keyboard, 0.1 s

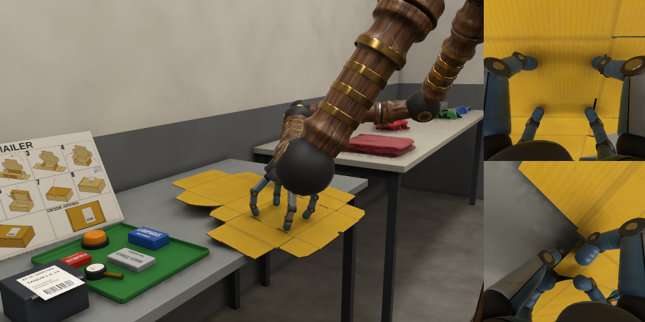R 149 456 1506, -20 94 -27, -57 -34 -75, 15, tips 0 -1 179, 34 0 132, 0 34 132, -34 0 132. L 108 447 1228, -14 98 12, 11 14 -98, 130, tips 0 75 179, 74 0 179, 0 -75 179, -76 0 179. Base. Camera 1255, -1 23 97, 100 2 0

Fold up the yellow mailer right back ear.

R> a3 r7 s3 x1 L> a1 f2 k1 l2 thumb 0 0 -1
